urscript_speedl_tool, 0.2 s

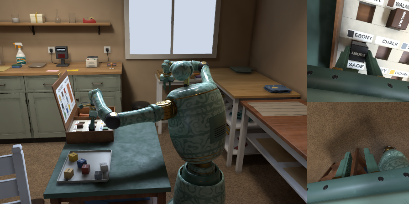R 121 664 2218, 4 99 17, 96 1 -26, 30. L -389 741 1625, -17 99 -2, -10 1 99, 35. Base. Camera 834, 0 33 94, 100 -1 0

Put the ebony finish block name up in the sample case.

speedl(in_tool([0.000, 0.000, 0.000, 0.00, 0.00, 0.00]), a=5) # right
rq_move(186) # right
speedl(in_tool([-0.001, 0.000, 0.005, 0.00, 0.00, 0.00]), a=5) # left
rq_move(195) # left
set_base([0.000, 0.000, 0.00])
